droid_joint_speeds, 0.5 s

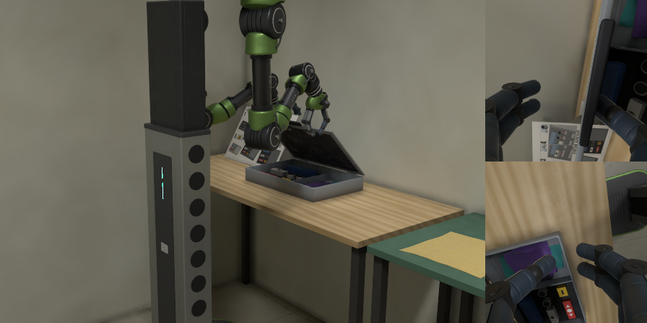R joints -21 -5 134 -19 -93 -156, 428 -125 303, 0 1 -100, -98 18 0, 22, tips 0 -20 146, 12 19 147, -12 19 146. L joints -10 -2 121 -3 -102 9, 573 164 297, 85 1 -53, -53 0 -85, 57, tips 0 38 146, 12 -36 147, -12 -36 147. Torso joints 774. Base. Camera -1187 -1766 712, 59 77 -23, 79 -61 0

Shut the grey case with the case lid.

[0.00, 0.00, 0.00, 0.00, 0.00, 0.00, 0.82, 0.000, 0.000, 0.000, 0.000, 0.000, 0.000, 0.000, 0.000, 0.000, -0.23, -0.41, -0.10, -0.06, 0.50, 0.26, 0.56, 0.000, -0.002, 0.000, 0.000, 0.000, 0.000, 0.000, 0.000, 0.000, 0.000, 0.000, 0.000, 0.000]
